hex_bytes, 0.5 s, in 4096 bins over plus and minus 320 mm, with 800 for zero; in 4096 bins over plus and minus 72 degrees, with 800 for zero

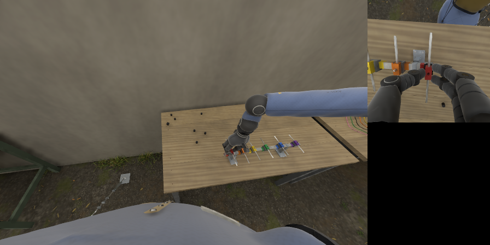R 295 698 358, 1 100 0, -99 1 -14, 11, tips 0 -18 176, 15 16 178, -15 16 178. Base. Camera 834, 0 77 64, 100 0 0

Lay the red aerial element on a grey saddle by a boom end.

7FF80384B800800800FFF800800800800800800800800800800800800
